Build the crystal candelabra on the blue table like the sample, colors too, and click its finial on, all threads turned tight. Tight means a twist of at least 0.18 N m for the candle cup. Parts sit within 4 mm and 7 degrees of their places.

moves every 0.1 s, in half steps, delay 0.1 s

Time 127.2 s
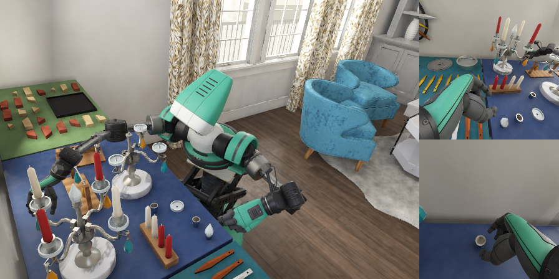C532 R369708436509591460402500478027t515517625i515576626m506544574r490540566l479539559e407681544 L529672414450572549571501571014t515474624i516432626m506457574r490460566l479461559e599695463

hold
hold
R503512497
R503522491501500498500
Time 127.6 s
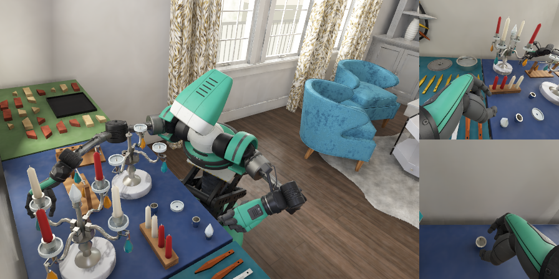C532 R369709435508591459402500480027t515517625i515576626m506544574r490540566l479539559e408682543 L529672414450572549571501571014t515474624i516432626m506457574r490460566l479461559e599695463

R505530487
R503528486
R501522490
R500514494
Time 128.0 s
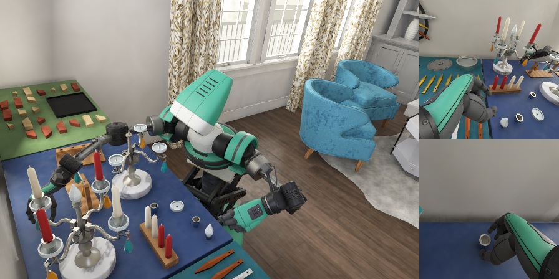C532 R369714433509591460402501480027t515517625i515576626m506544574r490540566l479539559e409684541 L529672414450572549571501571014t515474624i516432626m506457574r490460566l479461559e599695463

hold
R500502500
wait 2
Rt500507500i500494500
hold
